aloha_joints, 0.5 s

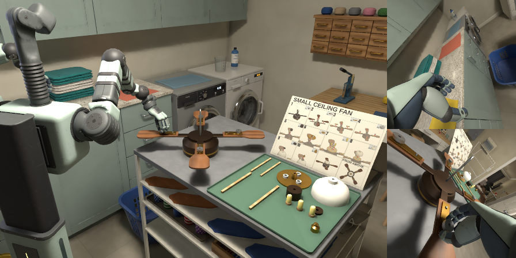R joints 133 -11 10 94 50 -47 85, 490 -255 119, 1 0 -100, -27 -96 0, 25, tips 13 22 104, 18 59 106, 3 60 106, -11 52 102. L joints 170 62 44 123 79 -9 -28, 426 332 282, 0 0 -100, -99 -17 0, 48, tips 13 -9 104, 17 -70 106, 4 -70 105, -10 -71 103. Torso joints 726. Base. Camera -704 -767 712, 87 26 -42, 28 -96 -1
[2.968, 1.081, 0.760, 2.147, 1.374, -0.151, -0.493, 0.60, 0.013, -0.009, 0.104, 0.017, -0.070, 0.106, 0.004, -0.070, 0.105, -0.010, -0.071, 0.103, 2.328, -0.192, 0.167, 1.632, 0.865, -0.819, 1.485, 0.31, 0.013, 0.022, 0.104, 0.018, 0.059, 0.106, 0.003, 0.060, 0.106, -0.011, 0.052, 0.102, 0.726, 0.000, 0.000, 0.000]

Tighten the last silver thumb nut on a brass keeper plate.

[2.969, 1.081, 0.761, 2.148, 1.374, -0.152, -0.492, 0.60, 0.013, -0.009, 0.104, 0.018, -0.070, 0.105, 0.003, -0.070, 0.106, -0.010, -0.071, 0.103, 2.327, -0.191, 0.168, 1.631, 0.863, -0.822, 1.482, 0.41, 0.013, 0.017, 0.104, 0.018, 0.062, 0.105, 0.004, 0.062, 0.105, -0.011, 0.063, 0.102, 0.726, 0.000, 0.000, 0.000]
